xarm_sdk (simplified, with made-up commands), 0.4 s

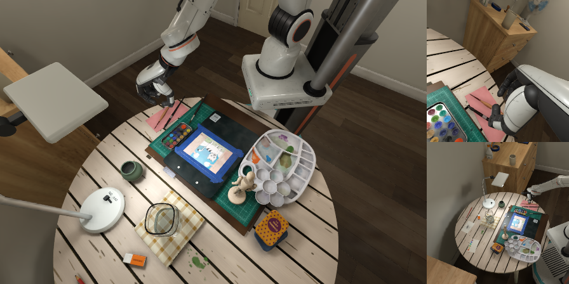R 568 155 73, -2 8 -100, 92 -40 -5, 11, tips 25 43 155, 25 90 156, 9 61 106, -14 57 94, -30 56 85. Camera 402 651 596, -5 -50 -86, -99 10 0
arm.set_servo_cartesian([567.9, 155.0, 73.1, -177.2, -3.5, 66.3])
arm.set_gripper_position(69)
arm.move_thumb(24.6, 43.2, 154.8)
arm.move_index(25.1, 89.6, 156.2)
arm.move_middle(8.6, 61.4, 105.8)
arm.move_ring(-14.0, 57.2, 94.1)
arm.move_little(-29.9, 55.7, 84.6)

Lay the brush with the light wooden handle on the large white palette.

arm.set_servo_cartesian([569.6, 138.1, 53.1, -180.0, -0.1, 66.4])
arm.move_thumb(24.6, 43.1, 154.8)
arm.move_index(24.8, 89.9, 155.8)
arm.move_middle(8.6, 61.5, 106.1)
arm.move_ring(-14.1, 57.2, 94.6)
arm.move_little(-30.2, 55.7, 84.0)
